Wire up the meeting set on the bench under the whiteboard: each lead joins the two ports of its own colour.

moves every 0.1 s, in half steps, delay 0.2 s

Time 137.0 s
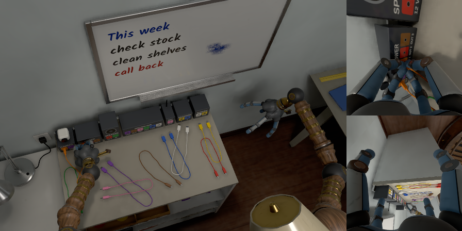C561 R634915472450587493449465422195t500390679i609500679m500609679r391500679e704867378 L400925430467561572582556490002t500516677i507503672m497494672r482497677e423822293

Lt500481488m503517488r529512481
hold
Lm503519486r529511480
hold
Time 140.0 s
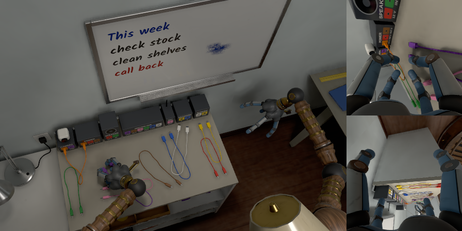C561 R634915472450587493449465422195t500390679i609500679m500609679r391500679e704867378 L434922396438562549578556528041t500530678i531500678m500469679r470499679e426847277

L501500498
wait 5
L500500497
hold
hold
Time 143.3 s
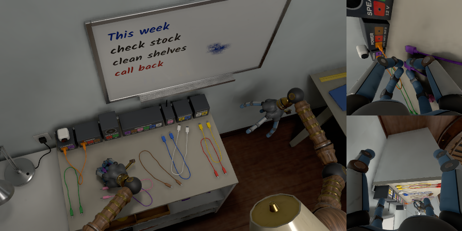C561 R634915472450587493449465422195t500390679i609500679m500609679r391500679e704867378 L428929401438562549578556529017t500521678i517500676m500484676r477497678e427850279

L500474497e495484507
L501482498e498492506
L501492498
hold
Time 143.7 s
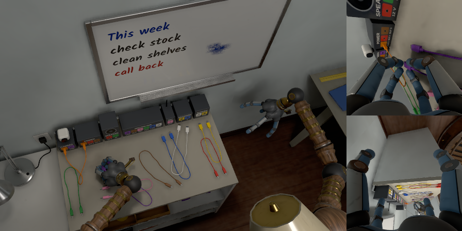C561 R634915472450587493449465422195t500390679i609500679m500609679r391500679e704867378 L428924401438562549578556529018t500521678i517500676m500484676r477497678e426847279

hold
L481484499500506500500t500495498i498500499m500502499r507505497
L462470502500514500500t500491495i494500496m500507496r511505494
L443472509503524500500t500488494i490500494m500511494r516505492e479444463
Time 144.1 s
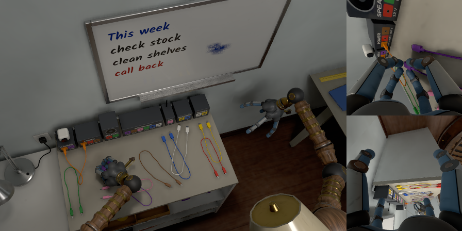C561 R634915472450587493449465422195t500390679i609500679m500609679r391500679e704867378 L427923401439562550578556527018t500521679i517500676m500484676r477498678e425846277

L429482511503530500500t500491496i494500497m500506497r512505494e480440459
L419488512501534498500t500490495i494499497m500505497r515507493e483440461
L415496514501536498500t500489494i493498496m501507496r517509491e487446469
L414500515501536498500t500486492i490498494m501510494r520509489e490448486
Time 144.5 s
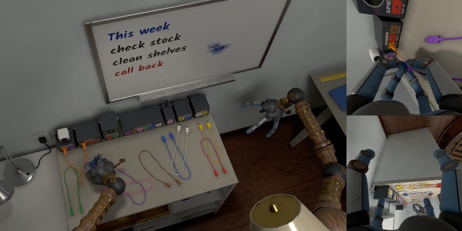C561 R634915472450587493449465422195t500390679i609500679m500609679r391500679e704867378 L412919404451561562583555511009t500519678i511502673m499491673r479495677e421833269

L415504516500536497500t500484490i489498492m502512492r522510486e491446509
L423506519501532498500t500483489i487497491m503513491r524511485e494454525
L436508521501526498500t500482489i487497491m503513490r525511484
L456510518501518498500r525512484
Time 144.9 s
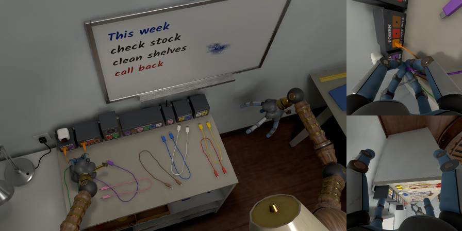C561 R634915472450587493449465422195t500390679i609500679m500609679r391500679e704867378 L393921410471561573583554488004t500518677i507504670m497494670r480494676e419823268

L472512515501510498500
L484508509500504500500t500484491i491496494m503509494r522513487
L494504505500502500500t500488493i496496498m503504498r517513491
L497502500
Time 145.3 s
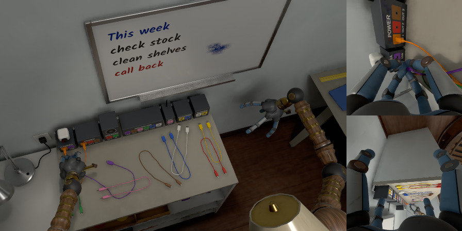C561 R634915472450587493449465422195t500390679i609500679m500609679r391500679e704867378 L387923413476561575582554482004t500518677i507504670m497494670r480494676e420821274

L500500500r517513490
Li495496497
hold
hold
L497498515501498498500
